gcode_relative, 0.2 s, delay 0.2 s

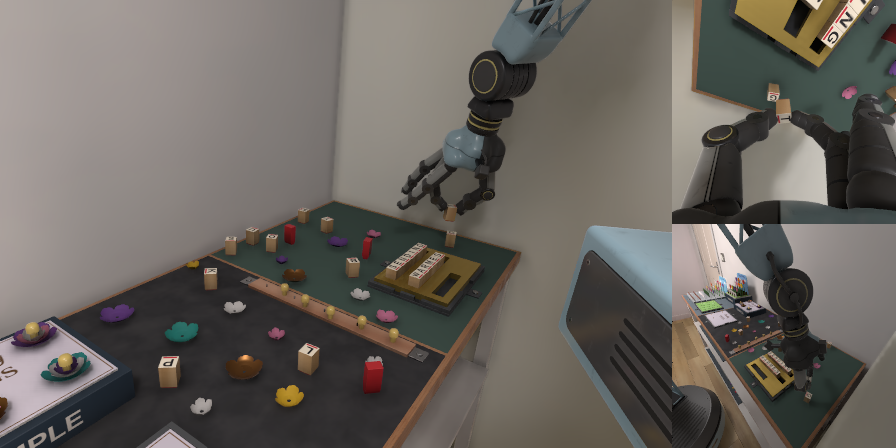R 794 193 104, 30 10 -95, 0 99 11, 14, tips 0 -20 175, 30 103 173, 0 18 177, -30 96 176. Base. Camera -102 374 394, 93 6 -37, 9 -99 6

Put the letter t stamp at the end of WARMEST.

G91 G1 X-31.9 Y6.4 Z-2.7 A1.9 B-0.1 C-11.3 S0.4
